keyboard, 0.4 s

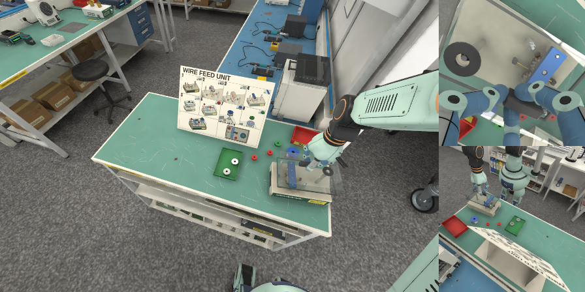R 320 546 306, -1 100 1, -99 -1 17, 10, tips 0 -13 145, 11 6 146, -12 7 145. Base. Camera 1525, 0 82 58, 100 0 0

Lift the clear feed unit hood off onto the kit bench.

> r47 z5 index -1 0 0 middle 1 1 -1
